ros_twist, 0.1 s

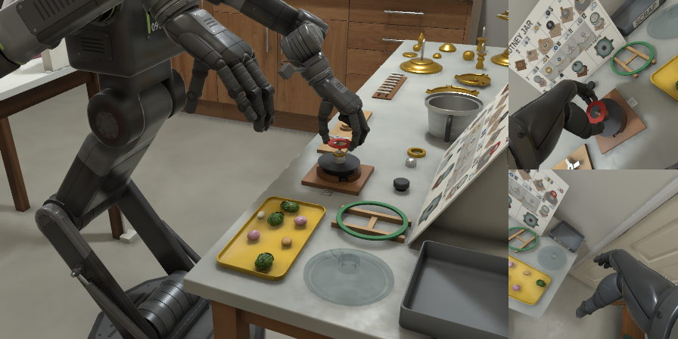R 424 -380 320, 0 0 -100, 100 0 0, 96, tips 15 -12 123, 21 106 124, 4 106 125, -13 107 122, -28 104 102. L 445 71 92, 0 0 -100, -100 9 0, 45, tips 15 -17 124, 24 -77 125, 6 -78 125, -10 -43 56, -22 -41 51. Base. Camera 766 -984 584, -40 80 -46, 90 44 -3

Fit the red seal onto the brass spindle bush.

right_twist: {linear: {x: 0.000, y: 0.000, z: 0.000}, angular: {x: 0.00, y: 0.00, z: 0.00}}
right_gripper: {position: 0.096}
right_thumb: {thumb_x: 0.000, thumb_y: 0.000, thumb_z: 0.000}
right_index: {index_x: 0.000, index_y: 0.000, index_z: 0.000}
right_middle: {middle_x: 0.000, middle_y: 0.000, middle_z: 0.000}
right_ring: {ring_x: 0.000, ring_y: 0.000, ring_z: 0.000}
right_little: {little_x: 0.000, little_y: 0.000, little_z: 0.000}
left_twist: {linear: {x: 0.001, y: -0.002, z: -0.023}, angular: {x: 0.00, y: 0.00, z: 0.00}}
left_gripper: {position: 0.031}
left_thumb: {thumb_x: 0.000, thumb_y: 0.000, thumb_z: 0.000}
left_index: {index_x: 0.000, index_y: 0.000, index_z: 0.000}
left_middle: {middle_x: 0.000, middle_y: 0.000, middle_z: 0.000}
left_ring: {ring_x: 0.000, ring_y: 0.000, ring_z: 0.000}
left_little: {little_x: 0.000, little_y: 0.000, little_z: 0.000}
cmd_vel: {linear: {x: 0.000, y: 0.000}, angular: {z: 0.00}}
